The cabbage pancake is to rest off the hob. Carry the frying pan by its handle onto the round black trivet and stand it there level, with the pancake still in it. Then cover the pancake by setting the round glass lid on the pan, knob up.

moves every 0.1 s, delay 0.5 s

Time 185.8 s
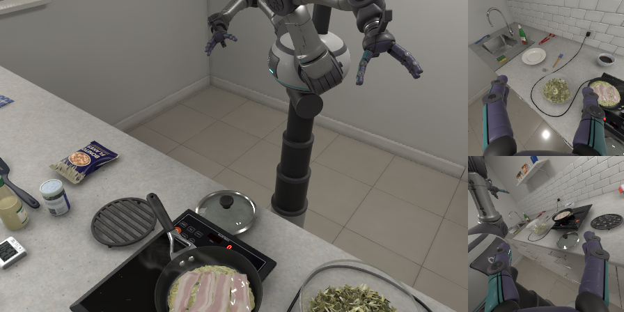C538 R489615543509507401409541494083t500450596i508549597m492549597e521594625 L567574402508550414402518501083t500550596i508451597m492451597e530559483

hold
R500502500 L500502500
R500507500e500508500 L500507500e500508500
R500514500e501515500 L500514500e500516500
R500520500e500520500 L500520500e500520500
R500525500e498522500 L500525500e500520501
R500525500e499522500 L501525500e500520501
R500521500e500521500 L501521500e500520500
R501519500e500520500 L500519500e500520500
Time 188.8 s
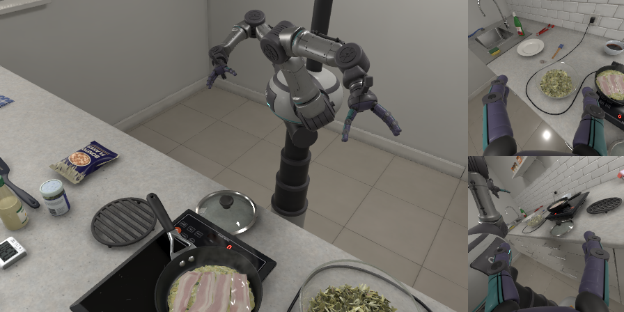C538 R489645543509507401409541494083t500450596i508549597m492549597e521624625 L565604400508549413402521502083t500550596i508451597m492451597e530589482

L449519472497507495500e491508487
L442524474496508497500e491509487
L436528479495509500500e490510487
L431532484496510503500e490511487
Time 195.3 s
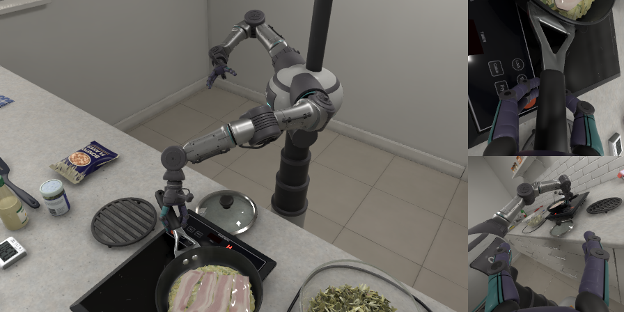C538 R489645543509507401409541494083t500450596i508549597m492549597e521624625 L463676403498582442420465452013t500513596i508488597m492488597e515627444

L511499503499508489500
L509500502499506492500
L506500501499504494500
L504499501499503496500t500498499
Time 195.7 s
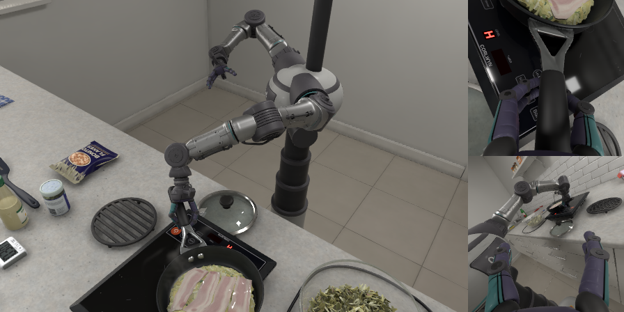C538 R489645543509507401409541494083t500450596i508549597m492549597e521624625 L470675406509579440408484465013t500513596i508488597m492488597e517624443

L503499501
hold
hold
hold
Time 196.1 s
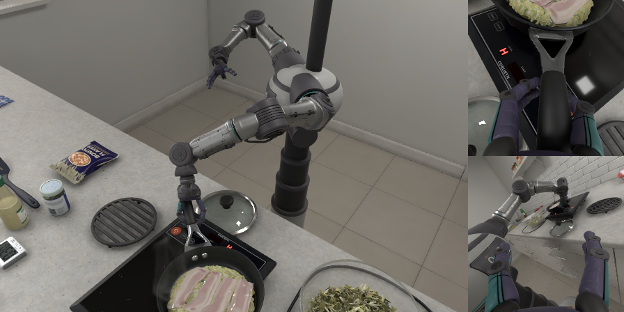C538 R489645543509507401409541494083t500450596i508549597m492549597e521624625 L474675407514576437403497475013t500513596i508488597m492488597e519622442

hold
hold
hold
Lt500499500
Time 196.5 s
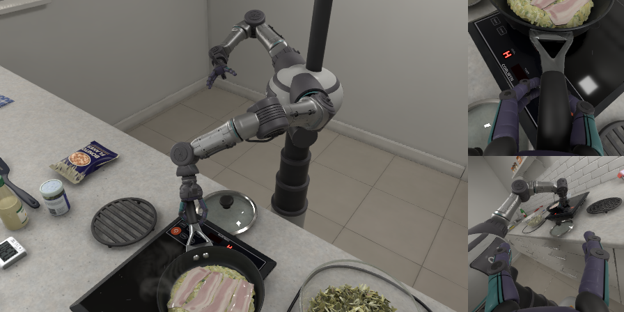C538 R489645543509507401409541494083t500450596i508549597m492549597e521624625 L475675407515575436403500477013t500513596i508488597m492488597e520621442

Lt500499500
Lt500501500
Lt500501500
Lt500499500i500502500m500502500
L500499500500499500500t500499500i500506500m500506500
L501499499t500499500
L501499499500499500500t500501500i500506500m500506500
Lt500500499i500506500m500506500
Lt500496499i500503499m500503499
Lt500486494i500508495m500508495
Lt500479489i500513491m500513491
Lt500486493i500510494m500509495
Lt500494498i500506498m500504499
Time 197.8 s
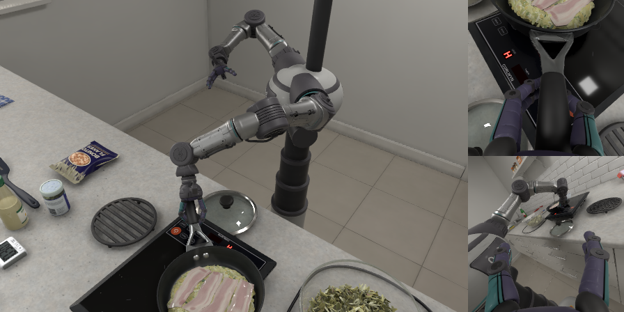C538 R489645543509507401409541494083t500450596i508549597m492549597e521624625 L475675407516575436403500476008t500513596i508494597m492494597e520621442

Li500505498
hold
Lt500493497i500507497m500505498
hold
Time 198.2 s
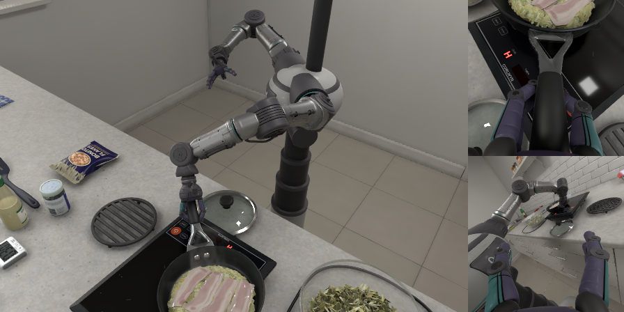C538 R489645543509507401409541494083t500450596i508549597m492549597e521624625 L475675406516575436403500476000t500504593i508499595m492501594e519621442

hold
hold
Lt500492496i500508496m500505497
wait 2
L500497501498500499500
L500494501495500498500
L500487501493500498500
L500481501493500499500t500491495i500509495m500506497
R501499501 L501479501t500488493i500513492m500508495
L501481501t500485490i500518489m500509494
L500485502t500482488i500521487m500510493
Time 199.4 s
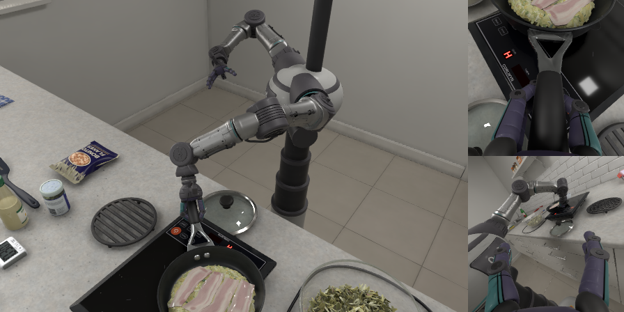C538 R489645543509507401409541494083t500450596i508549597m492549597e521624625 L475675407516575436403500476000t500503593i508500595m492502594e519621442

Lt500480486i500524485m500511492
Lt500479485i500526483m500512492
hold
hold
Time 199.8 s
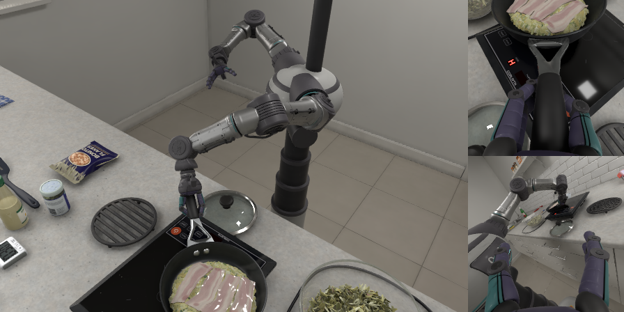C538 R489645543509507401409541494083t500450596i508549597m492549597e521624625 L475669406516572433403499476000t500505594i508494598m492503594e520618443

Li500527483
hold
L500497503494500497500
L499497506494502496500
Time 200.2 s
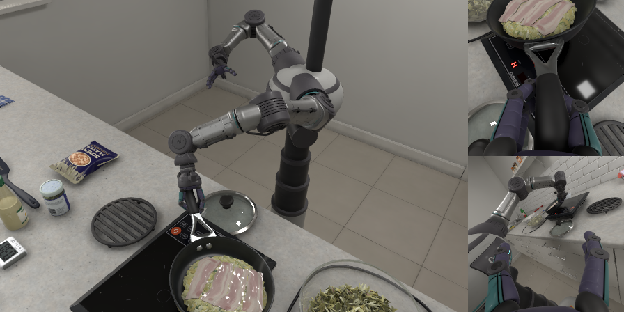C538 R489645543509507401409541494083t500450596i508549597m492549597e521624625 L475666407516573433403499476000t500504593i508492599m492506592e521617443

L497497511493504495500
L495497516492505493500
L493497519492506492500
L492498522492507491500
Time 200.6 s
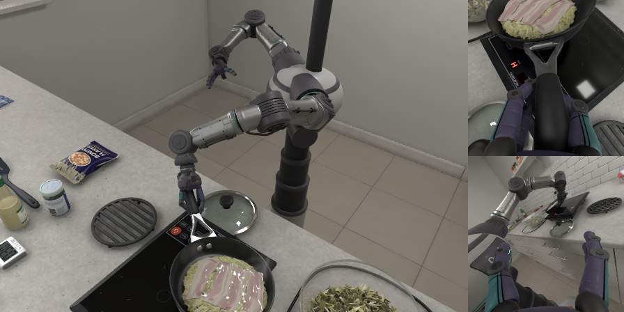C538 R489645543509507401409541494083t500450596i508549597m492549597e521624625 L475666407516573433403499476000t500503593i508493599m492510591e521617443

L492498522492507491500
L493497520492507492500
L495497516492506494500
L497498511493504495500
